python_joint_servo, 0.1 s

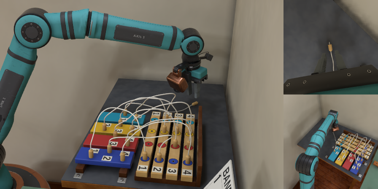R joints 24 22 79 7 70 140, 843 -329 61, 17 4 -99, 24 -97 0, 27. Base. Camera 45 -1278 642, 46 78 -43, 86 -51 0
arm.servo_j([0.427, 0.391, 1.384, 0.115, 1.230, 2.440])
arm.gripper.move(0.027)
base.move(0.000, 0.000, 0.000)

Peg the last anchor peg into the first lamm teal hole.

arm.servo_j([0.418, 0.409, 1.410, 0.109, 1.181, 2.499])
